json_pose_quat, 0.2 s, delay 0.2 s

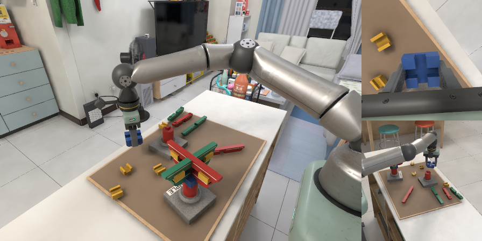R 665 154 855, 0 0 -100, 80 -60 0, 55. Camera 207 535 1283, 48 -70 -53, -82 -57 1
{"arm": {"position": [0.665, 0.154, 0.855], "rotation": [0.000, 0.894, 0.448, 0.002], "gripper": 0.055}}

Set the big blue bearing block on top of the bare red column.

{"arm": {"position": [0.631, 0.106, 0.911], "rotation": [-0.001, 0.820, 0.573, -0.003], "gripper": 0.045}}
